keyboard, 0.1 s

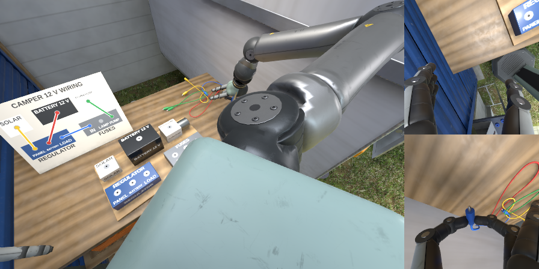R 151 557 623, -2 93 36, -97 -10 20, 8, tips 0 -15 128, 23 103 128, 0 11 130, -23 103 128. L -442 458 0, -15 99 7, 98 15 11, 126, tips 0 76 145, 23 -74 147, 0 -74 147, -23 -74 147. Base. Head -63 54. Camera 678, 0 81 59, 100 0 0

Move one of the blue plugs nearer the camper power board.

R> a1 f16 s12 k1 j1 x8
